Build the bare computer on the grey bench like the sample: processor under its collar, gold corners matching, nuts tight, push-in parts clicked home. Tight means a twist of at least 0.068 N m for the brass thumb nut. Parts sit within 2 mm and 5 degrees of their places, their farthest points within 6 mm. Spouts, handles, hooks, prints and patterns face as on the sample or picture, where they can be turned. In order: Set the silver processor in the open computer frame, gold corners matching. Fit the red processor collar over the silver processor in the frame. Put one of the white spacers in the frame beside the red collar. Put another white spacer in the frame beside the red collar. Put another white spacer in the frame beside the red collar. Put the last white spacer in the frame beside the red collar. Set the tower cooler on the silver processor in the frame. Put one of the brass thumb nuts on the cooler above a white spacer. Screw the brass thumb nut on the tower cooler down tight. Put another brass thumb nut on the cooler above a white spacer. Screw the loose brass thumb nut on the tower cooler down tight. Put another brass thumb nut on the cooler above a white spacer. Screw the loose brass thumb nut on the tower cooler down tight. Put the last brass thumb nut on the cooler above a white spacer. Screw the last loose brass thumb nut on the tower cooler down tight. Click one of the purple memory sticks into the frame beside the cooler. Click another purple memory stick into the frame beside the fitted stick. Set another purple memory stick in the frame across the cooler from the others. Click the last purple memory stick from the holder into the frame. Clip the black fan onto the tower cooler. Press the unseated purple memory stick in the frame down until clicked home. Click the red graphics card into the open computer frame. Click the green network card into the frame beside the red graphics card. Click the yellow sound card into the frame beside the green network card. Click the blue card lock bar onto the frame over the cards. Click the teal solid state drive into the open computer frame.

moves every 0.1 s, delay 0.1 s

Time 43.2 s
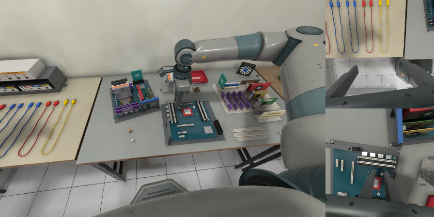C552 R516618351500600500491500600025e600543346 L361566297500600500597500523128e346501214 E488552

R450485459
R448493457
R448497457
R448499456
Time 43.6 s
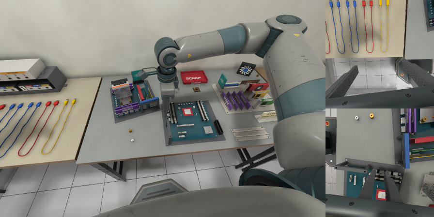C552 R499614338500600500491500600025e582540351 L361566297500600500597500523128e346501214 E488552

R447500456
R447500457e430497506
R447502457
R449509458
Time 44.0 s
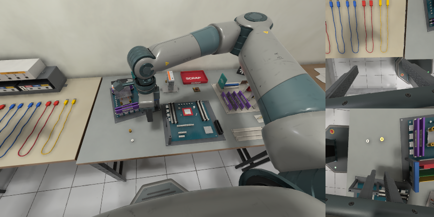C552 R482615324500600500491500600025e561539354 L361566297500600500597500523128e346501214 E488552

R452518460
R459532466
R468542473
R480546482
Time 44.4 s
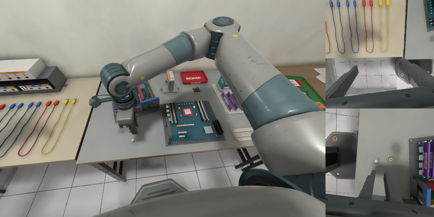C552 R468623313501600500491500600025e541545353 L361566297500600500597500523128e347501214 E488552

R489542489
R496528495
R499515497
R501505499
